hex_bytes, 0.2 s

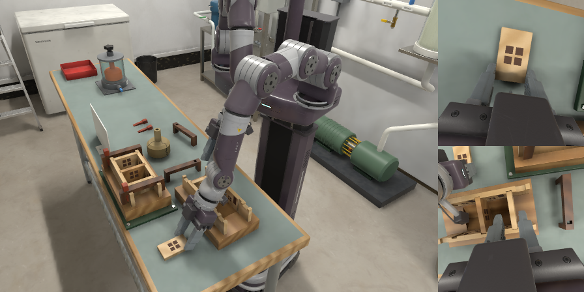R -10 627 804, -40 88 -27, -57 0 82, 26. L -72 763 608, -42 87 -27, -54 0 84, 49. Base. Camera 782, 2 58 81, 100 -3 0

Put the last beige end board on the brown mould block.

800800800800800800B9F80D8007EC7FA7F8800967800800800
